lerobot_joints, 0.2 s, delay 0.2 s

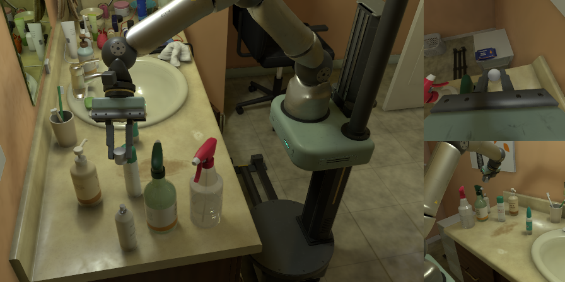R joints -11 38 12 73 -137 -54 -85, 645 348 262, 10 72 -68, 99 -14 0, 26. Torso joints 537. Camera 604 1030 846, -18 -75 -64, -98 21 2
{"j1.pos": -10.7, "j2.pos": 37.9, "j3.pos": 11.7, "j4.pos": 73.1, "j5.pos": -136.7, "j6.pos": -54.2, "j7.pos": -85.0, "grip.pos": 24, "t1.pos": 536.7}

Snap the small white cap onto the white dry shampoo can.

{"j1.pos": -14.1, "j2.pos": 52.9, "j3.pos": 13.0, "j4.pos": 50.4, "j5.pos": -142.0, "j6.pos": -70.8, "j7.pos": -88.9, "grip.pos": 18, "t1.pos": 536.7}
